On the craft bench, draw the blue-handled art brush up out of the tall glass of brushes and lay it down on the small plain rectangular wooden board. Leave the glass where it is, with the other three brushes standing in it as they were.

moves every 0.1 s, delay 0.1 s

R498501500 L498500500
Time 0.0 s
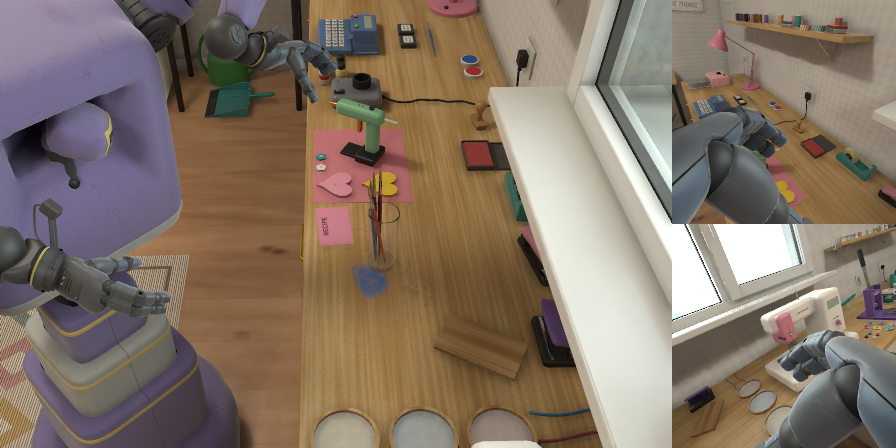C543 R426687416573551545555494417083t517489604i526592607m507592607e325720425 L490663517565574483475500403083t517511604i526408607m507408607e466606566

hold
R498502500
R498505500e508504502 Le500506503
R498507500e509507503
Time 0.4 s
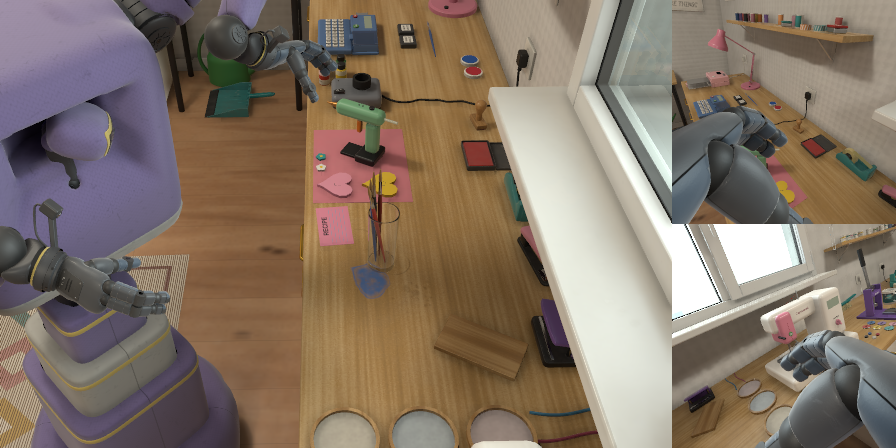C543 R426687416573551545555494417083t517489604i526592607m507592607e325720425 L490663517565574483475500403083t517511604i526408607m507408607e466606566

R498508500e510508502 Le499510505
R498509500e509509501 Le499511505
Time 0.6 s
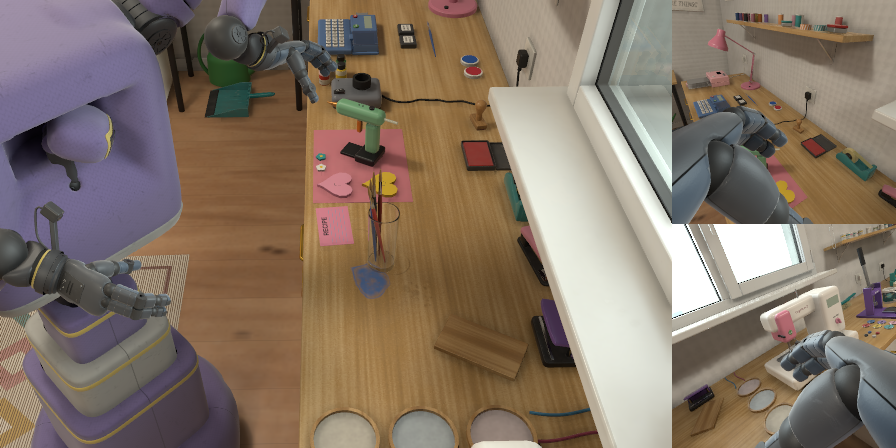C543 R426689416573551545555494417083t517489604i526592607m507592607e326722426 L490663517565574483475500403083t517511604i526408607m507408607e466607567

R498511499e508511501 L497499500e499512505
R498513499e509512501 Le499513506
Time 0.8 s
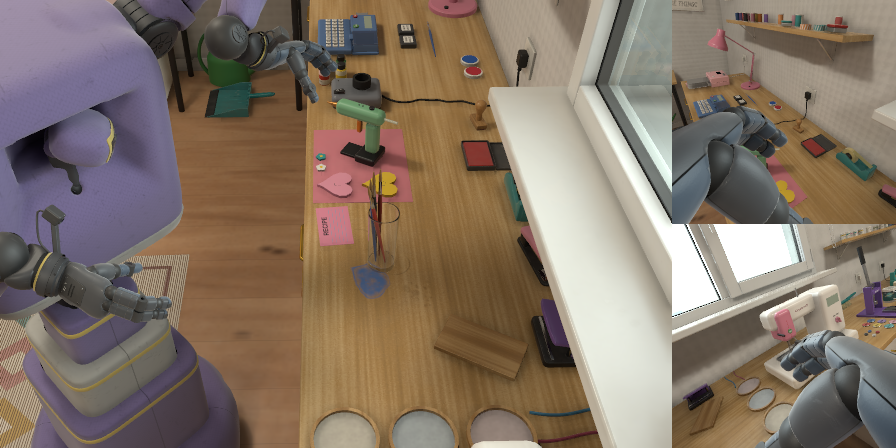C543 R426691416573551545555494417083t517489604i526592607m507592607e326725426 L490663517565574483475500403083t517511604i526408607m507408607e465609568

R498515500e509514501 L498499499e499515506
R498516500e509516501 Le499517506
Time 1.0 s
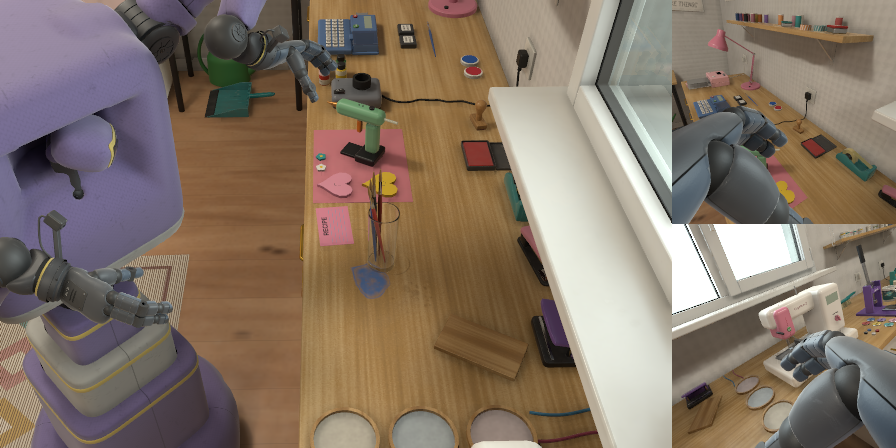C543 R426694415573551545555494417083t517489604i526592607m507592607e326728427 L490663517565574483475500403083t517511604i526408607m507408607e464612569

R499517500e509517501 Le498518506
R499518500e509518501 Le497516505
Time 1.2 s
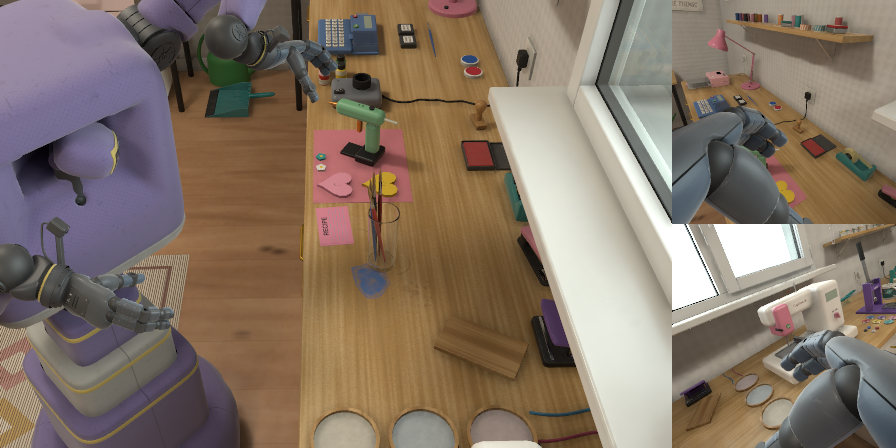C543 R426698415574551545555494417083t517489604i526592607m507592607e327732427 L490663517565574483475500403083t517511604i526408607m507408607e464615570

R498520500e509519501 Le495515505
R498521499e508521501 Le494514504
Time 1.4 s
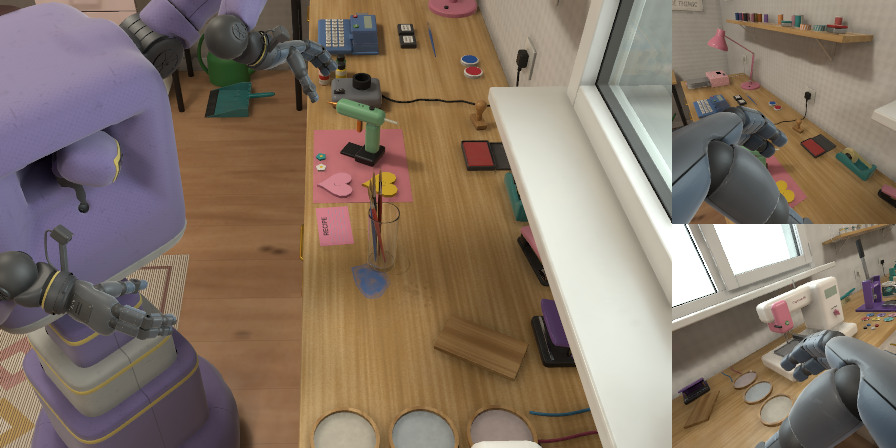C543 R427702416574550545555494417083t517489604i526592607m507592607e327736427 L490663517565574483475500403083t517511604i526408607m507408607e462617571

R498522499e508521501 Le493514504
R498523500e508521501 Le492513504
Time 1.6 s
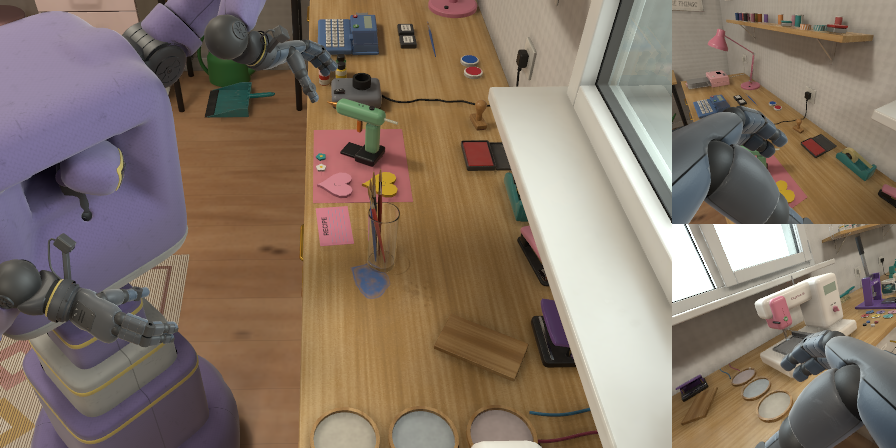C543 R427706415574551545555494417083t517489604i526592607m507592607e328741428 L490663517565574483475500403083t517511604i526408607m507408607e460620572

R498523500e508522501 Le492514503
R498523500e508522501 Le492514503
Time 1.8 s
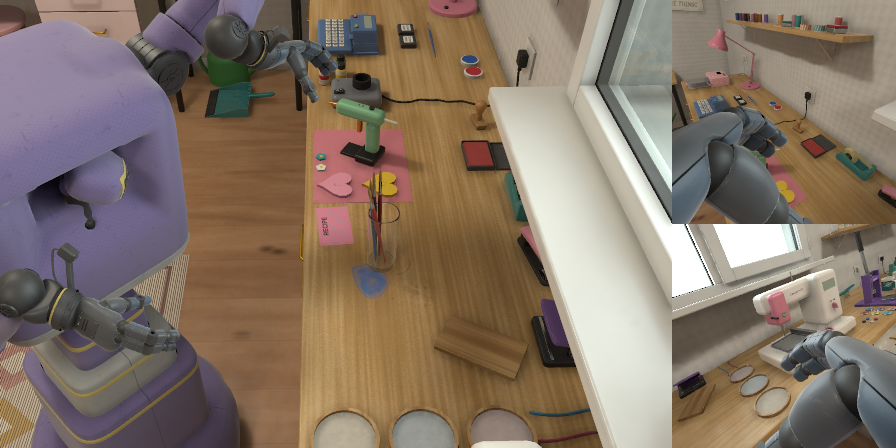C543 R426711415573551545555494417083t517489604i526592607m507592607e328746428 L490663517565574483475500403083t517511604i526408607m507408607e458622573

R498524500e507522501 Le492515502
R498524500e507522501 Le493515502
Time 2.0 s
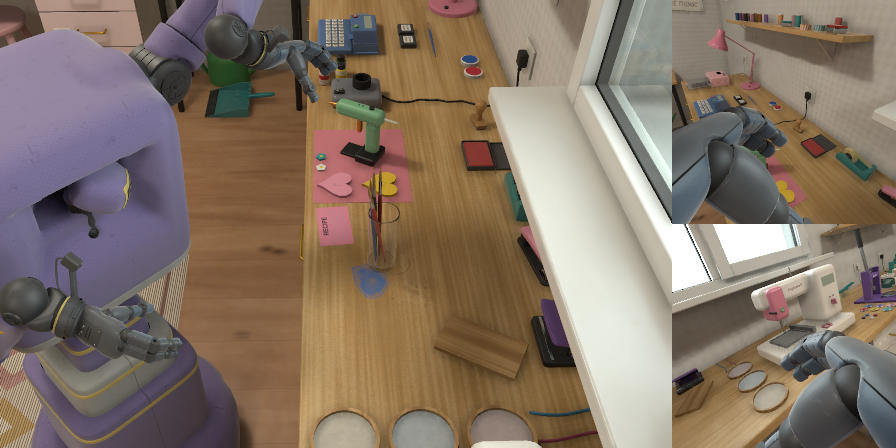C543 R426716415573551545555494417083t517489604i526592607m507592607e328751429 L490663517565574483475500403083t517511604i526408607m507408607e455624573

R499524500e508522502 Le492515501
R499523500e508522502 Le492515501
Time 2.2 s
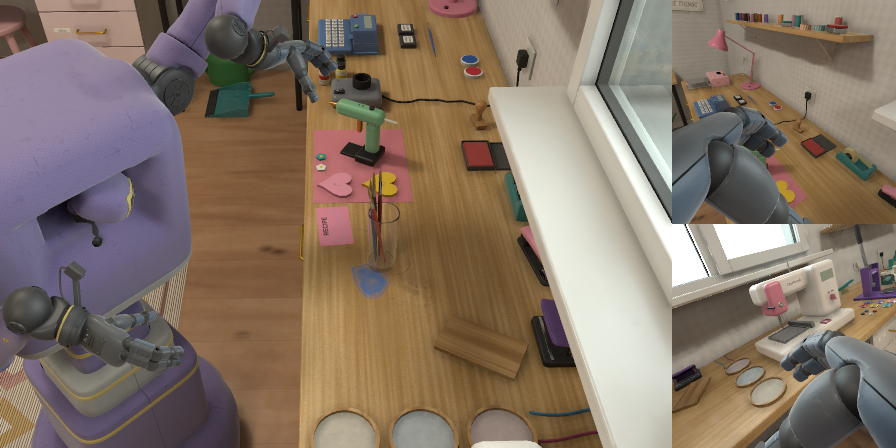C543 R426721415573551545555494417083t517489604i526592607m507592607e328756429 L490663517565574483475500403083t517511604i526408607m507408607e452627574

R498523500e507522501 Le493516500
R498522500e508522500 Le494516500
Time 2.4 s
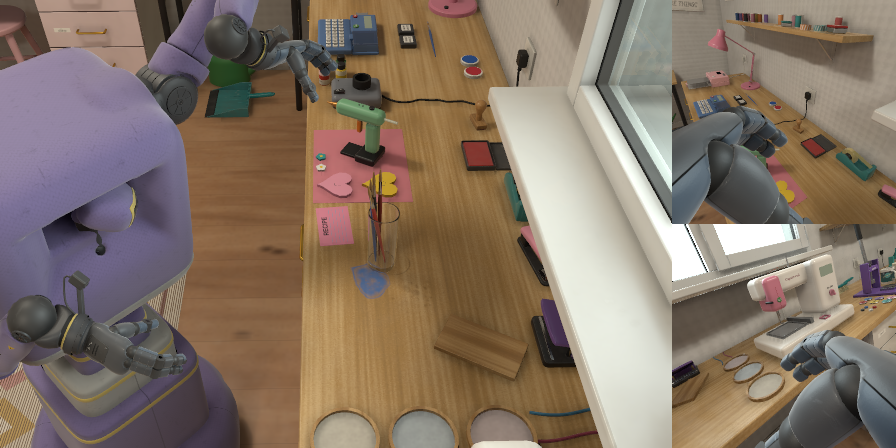C543 R426726415574550545555494417083t517489604i526592607m507592607e328761430 L490663517565574483475500403083t517511604i526408607m507408607e450630574

R498522500e509522500 Le494516499
R499521500e509522500 L498500499e494517498
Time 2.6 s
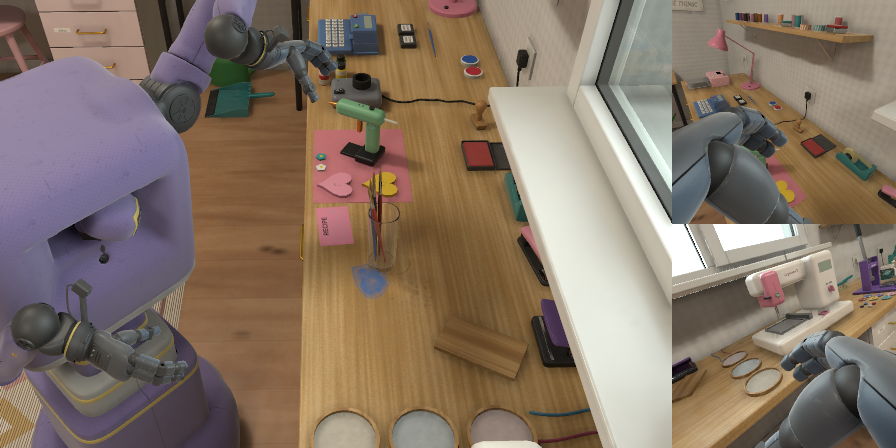C543 R426731415574551545555494417083t517489604i526592607m507592607e329766430 L489663517565574483475500403083t517511604i526408607m507408607e448633574

R498521500e510522500 L498500499500500499500e494517498
R498520500e511522500 Le495518498
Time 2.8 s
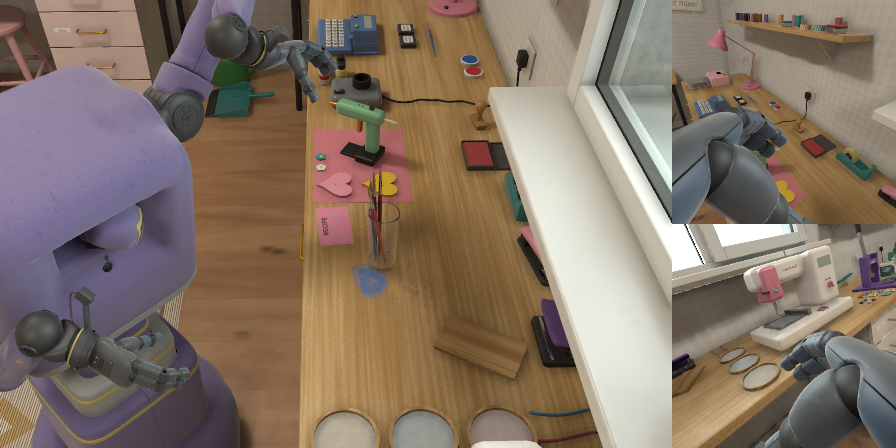C543 R427735415574550545555494417083t517489604i526592607m507592607e329771430 L490663517565574483475500403083t517511604i526408607m507408607e445636574

R498519500e512522499 L498500500e496518497
R499518499501500500500e512521498 Le497518497
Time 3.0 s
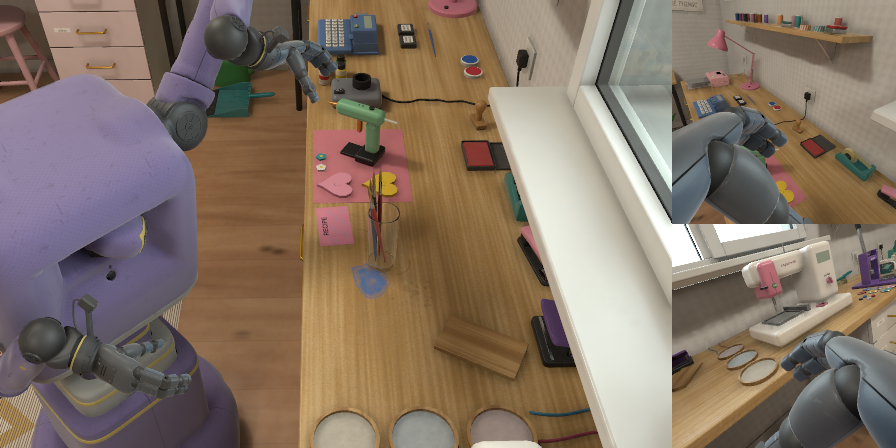C543 R426739415573550545555494417083t517489604i526592607m507592607e330776431 L489663517566574483475500403083t517511604i526408607m507408607e443640573

R500519498501500501500e510517498 Le497515497
R501519498501500501500e508514498 Le498512497
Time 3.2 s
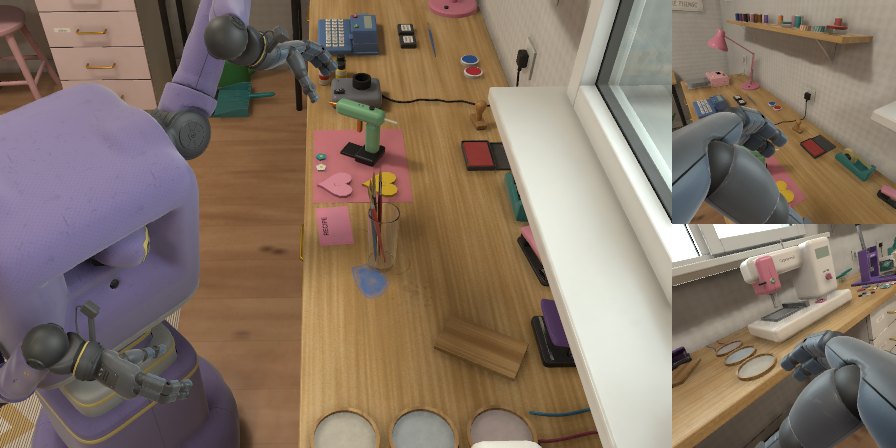C543 R427743415573550546555495417083t517489604i526592607m507592607e332780430 L490663517565574483475500403083t517511604i526408607m507408607e441643573

R500518498501500501500e506512498 L498501500e500510496
R500516498501500501500e506511499 Le501509496
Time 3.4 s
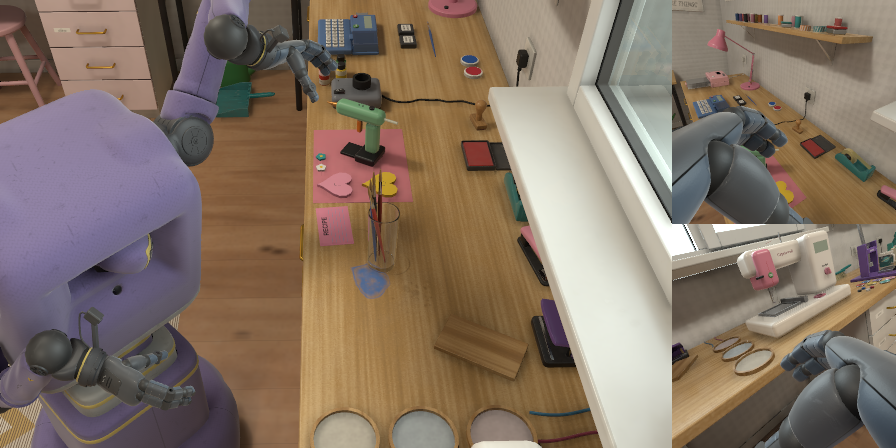C543 R427747415573551546555496417083t517489604i526592607m507592607e332783430 L489663517566574483475500403083t517511604i526408607m507408607e440645572

R500513498e506509499 Le502508496
R500512499e506507499
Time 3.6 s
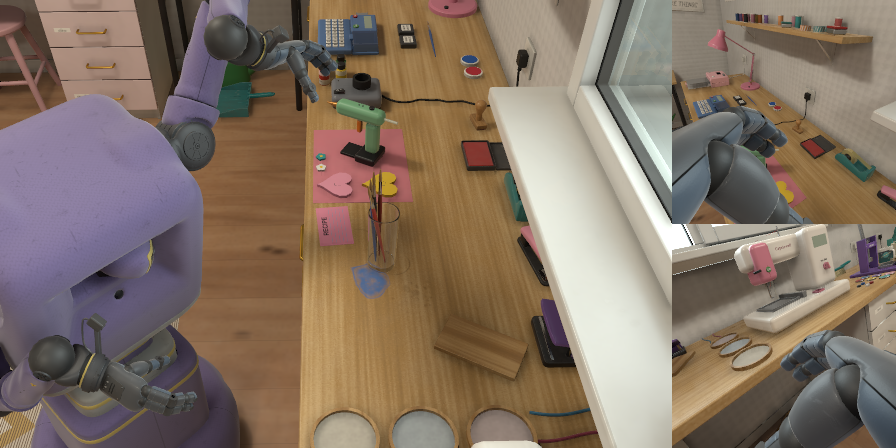C543 R427750414573551546555497417083t517489604i526592607m507592607e332785430 L489663517566574483475500403083t517511604i526408607m507408607e439647572

R499509499501500501500e506505499 L499501499
R499506500e506503499
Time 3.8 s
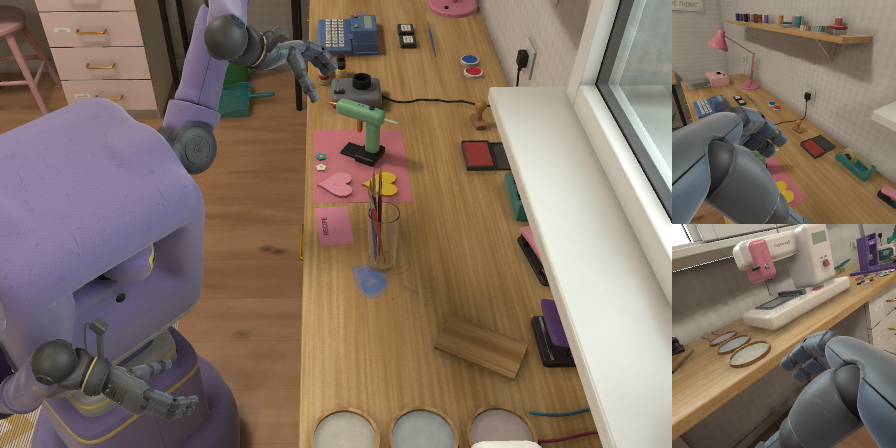C543 R428752414572551546555497417083t517489604i526592607m507592607e332786430 L489663517566574483475500403083t517511604i526408607m507408607e439648572

R499503500e505501499
Re505501499
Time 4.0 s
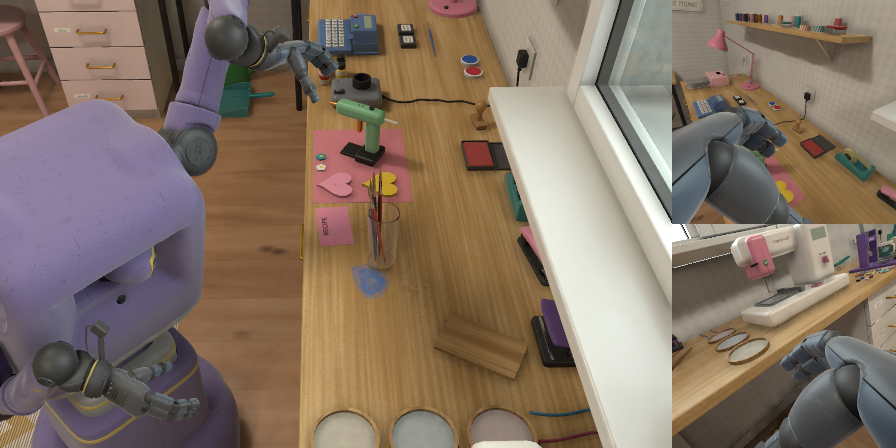C543 R428753414572551547555498417083t517489604i526592607m507592607e332786430 L490663517566574483475500403083t517511604i526408607m507408607e439648572

hold
hold
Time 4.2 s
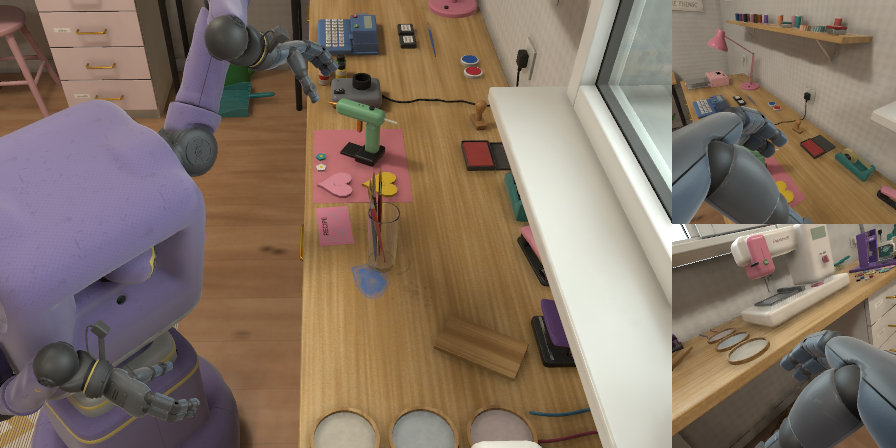C543 R428753414572551547555498417083t517489604i526592607m507592607e332787430 L490663517566574483475500403083t517511604i526408607m507408607e439649571

hold
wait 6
L502504509500501500500t500491501i500509500m500509500e504508508
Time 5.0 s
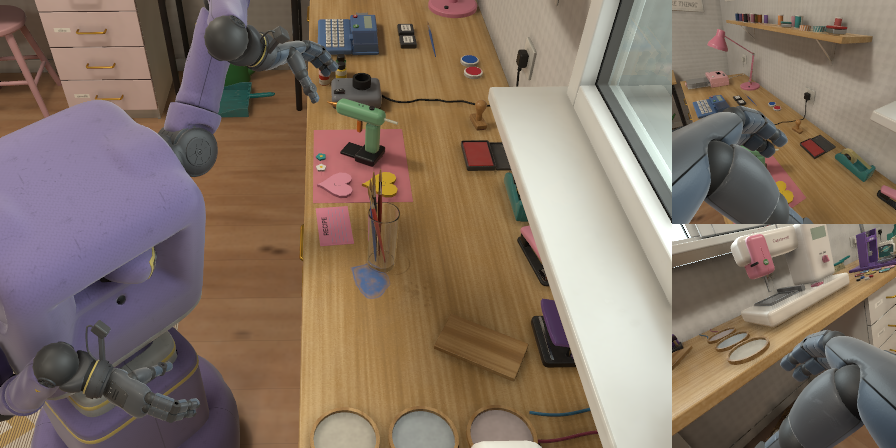C543 R428753414572551547555498417083t517489604i526592607m507592607e332787430 L490663517566574483475500403083t517511604i526408607m507408607e439649571

L507507519499503500500t500489501i500512500m500512500e500515518
L514509529498505500500t500488501i500512500m500512500e494522527
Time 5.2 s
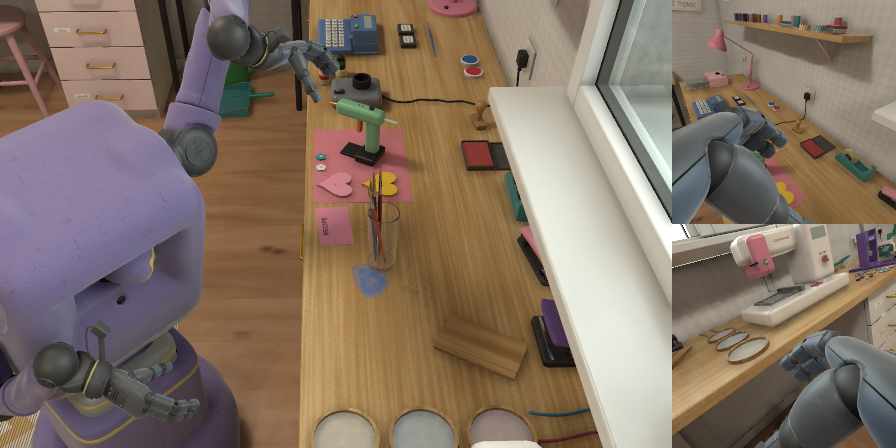C543 R428753414572551547555498417083t517489604i526592607m507592607e332787430 L492665521565574482473500404074t517504605i526415607m507415607e438652576

L521510535498507499500t500488500i500511500m500511500e495529531
L529511536497509498500t500487500i500512500m500512500e497535531
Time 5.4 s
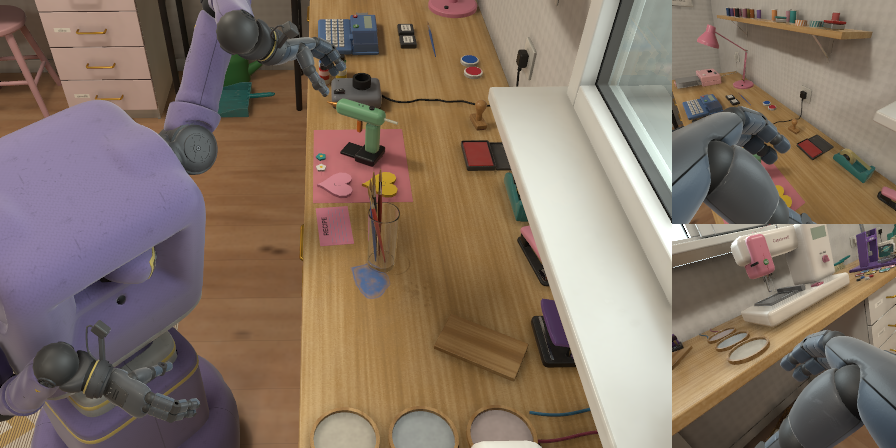C543 R428753414572551547555498417083t517489604i526592607m507592607e332787430 L496667528564573477468498405061t517498606i526421607m507421607e436658583

L535511535496510497500t500495500i500504500m500504500e506541529
L538512532496511496500t500491500i500506500m500503500e514547526
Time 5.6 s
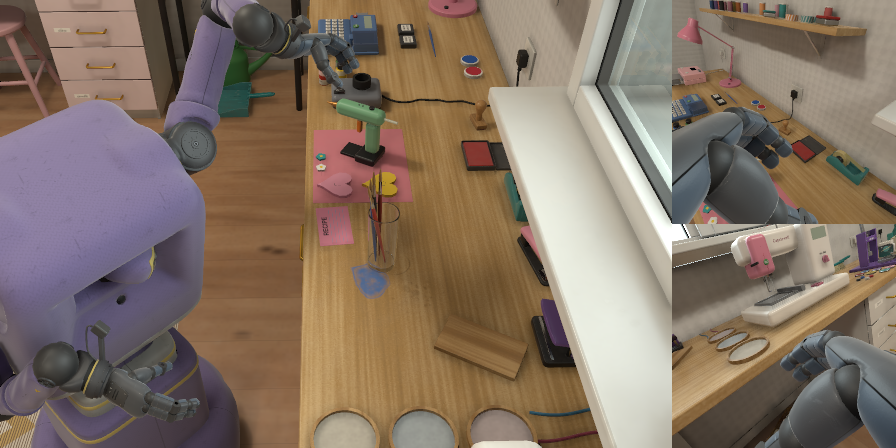C543 R428753414572551547555498417083t517489604i526592607m507592607e332787430 L504669536564571470461496408048t517491606i526427607m507427607e435666589

L540514529495512495500t500496500i500505500m500505500e516549522
L540517525494513494500t500489499i500508499m500505499e513548518
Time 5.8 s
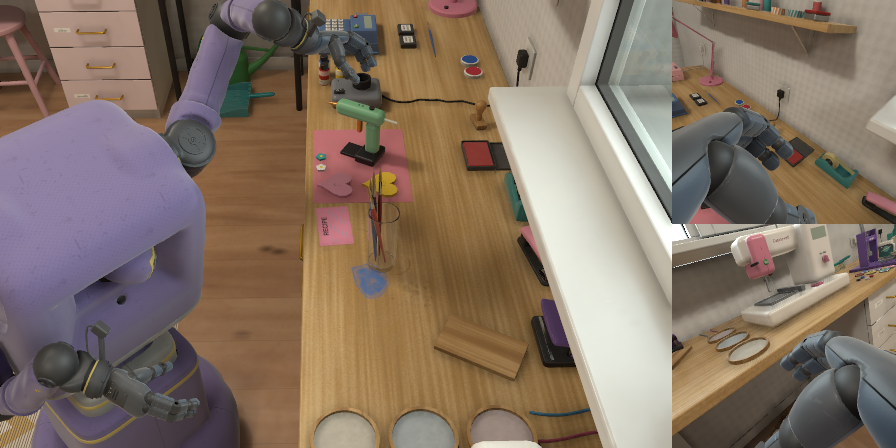C543 R428753414572551547555498417083t517489604i526592607m507592607e332787430 L513672542563568462453494412044t517488606i526428607m507428607e438677595

L537519520493514493500t500499500i500504500m500504500e506543514
L532522515493515493500t500491499i500507499m500504499
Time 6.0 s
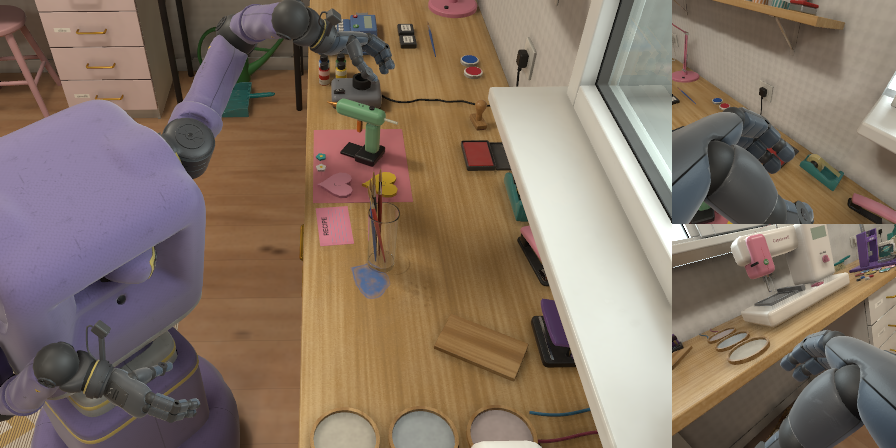C543 R428753414572551547555498417083t517489604i526592607m507592607e332787430 L522676546561563452443492418036t517484605i526432606m507432606e438687598

L526524511492515493500t500504500i500499500m500499500
L520524506492514493500i500499500m500499500
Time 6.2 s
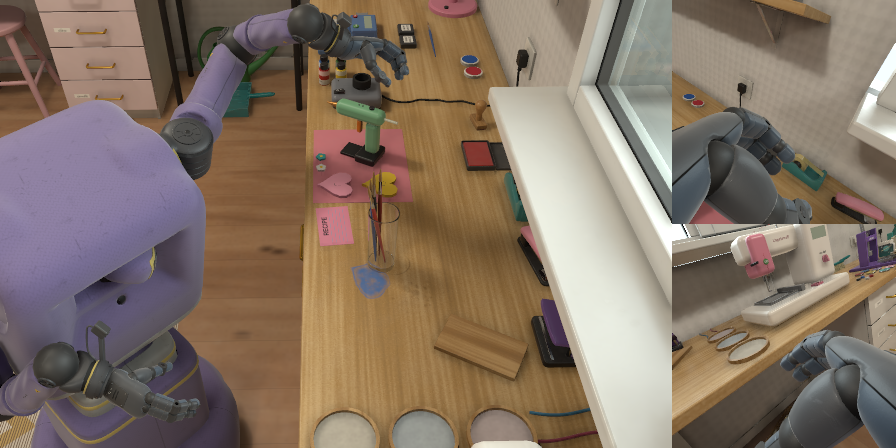C543 R428753414572551547555498417083t517489604i526592607m507592607e332787430 L528681548558557441433491426032t517482605i526434606m507434606e436694600

L515524501492514494500
L509524496492514494500
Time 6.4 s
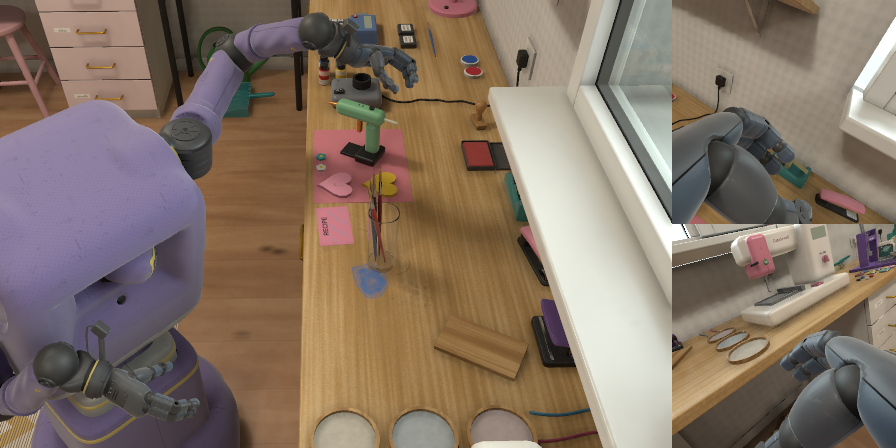C543 R428753414572551547555498417083t517489604i526592607m507592607e332787430 L532686548553550432425490434039t517487605i526432606m507432606e435699602

L505523493491514493500
L501522490491514493500
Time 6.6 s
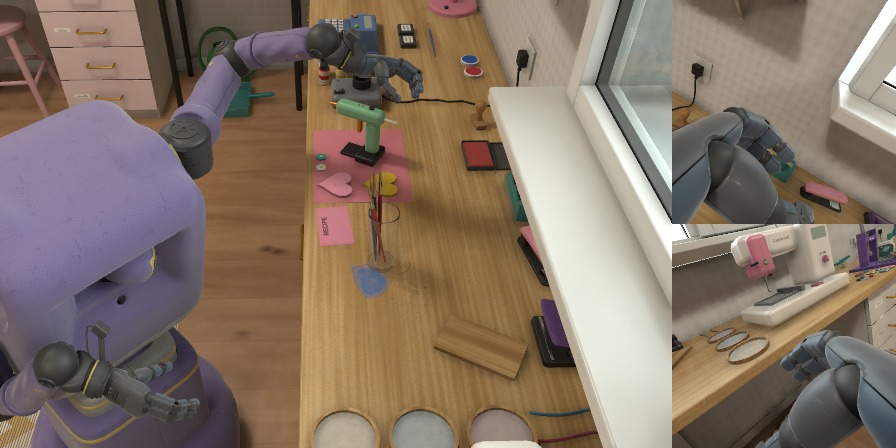C543 R428753414572551547555498417083t517489604i526592607m507592607e332787430 L533691547548543424418490443040t517488605i526432606m507432606e433703602

L498521488492514494500
L494520486492514494500
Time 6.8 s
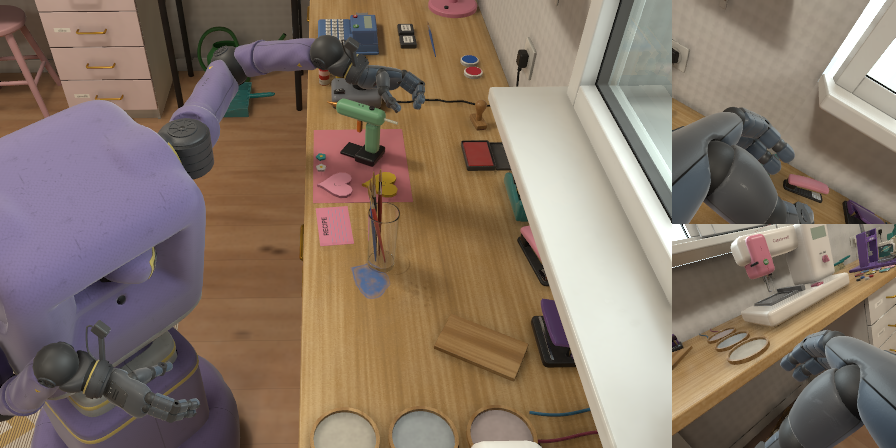C543 R428753414572551547555498417083t517489604i526592607m507592607e332787430 L533696544541536416412491453040t517488605i526432606m507432606e431707603

L492519484491515493500
L490519482491515493500
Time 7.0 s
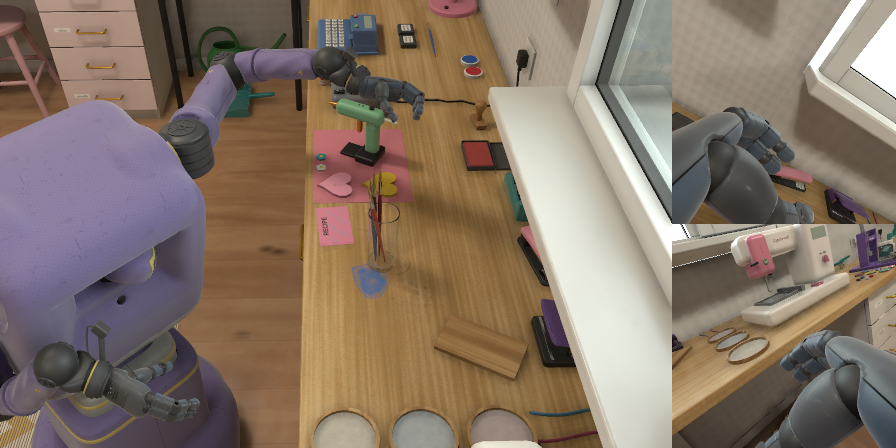C543 R428753414572551547555498417083t517489604i526592607m507592607e332787430 L531700540533528410407493464040t517488605i526432606m507432606e430712603

L489519482491514494500
L487519482491514494500
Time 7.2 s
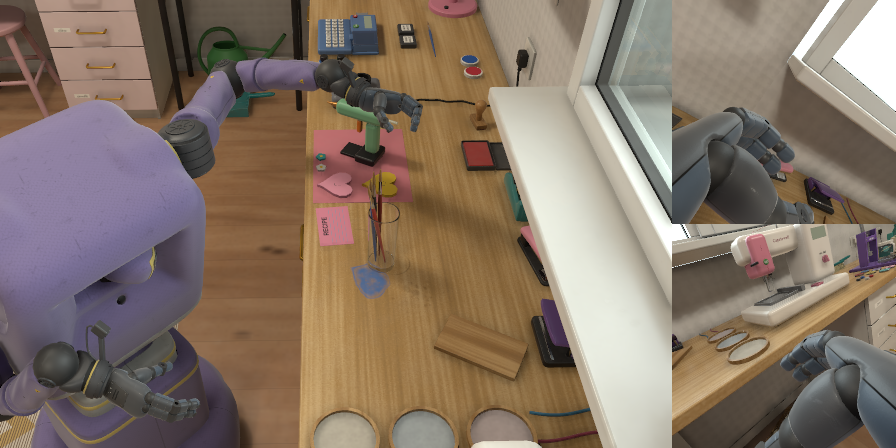C543 R428753414572551547555498417083t517489604i526592607m507592607e332787430 L529704536525521405404495474040t517488605i526432606m507432606e430718603

L485519481492514494500
L484520480492514494500
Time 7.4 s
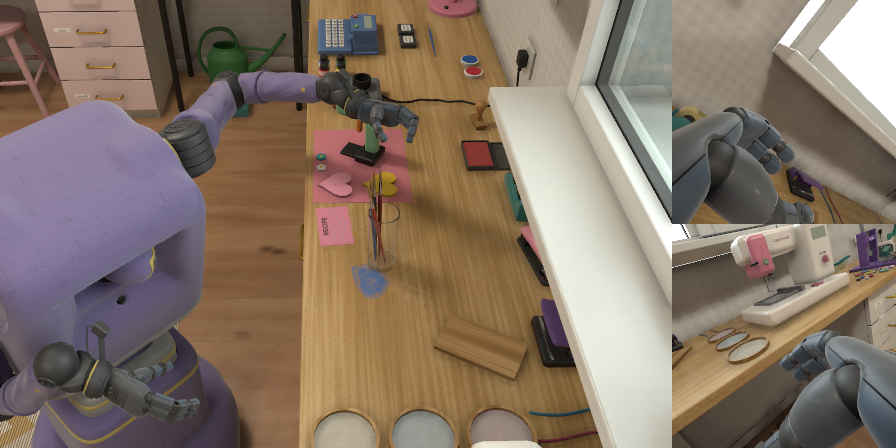C543 R428753414572551547555498417083t517489604i526592607m507592607e332787430 L526708532515514402401498484040t517488605i526432606m507432606e430726601

L483520480492515494500
L484519483492514494500
